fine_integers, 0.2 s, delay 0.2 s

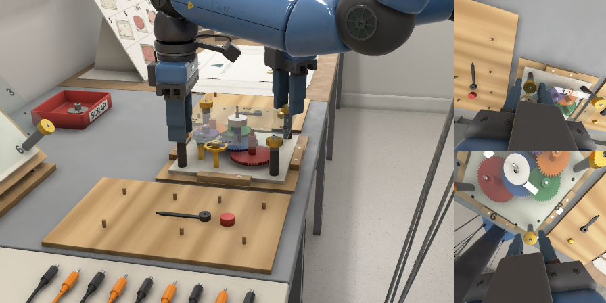R 353 -107 82, 0 0 -100, 72 -69 0, 35. L 514 51 82, 0 0 -100, 6 -100 0, 35. Base. Camera 231 913 440, 21 -89 -40, -97 -22 -1
35274,-10695,8212,-28885,-12270,-20,3472,51442,5131,8182,-31361,-976,-21,3471,0,0,0

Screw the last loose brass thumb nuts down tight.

35246,-10677,8230,-28885,-12269,-18,0,51459,5130,8251,-31368,-948,-28,0,13,1,-1
